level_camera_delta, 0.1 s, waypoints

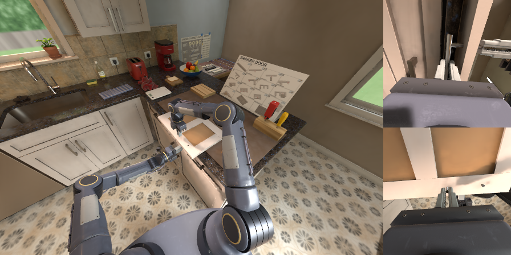R -80 624 565, 0 100 0, 60 0 -80, 7. L -56 703 522, 80 -1 59, -1 -100 -1, 11. Base. Head -19 45. Camera 1597, 0 71 71, 100 0 0

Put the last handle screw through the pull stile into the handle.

R500504500501500500493 L500498500500500500489 B500500500 E501500
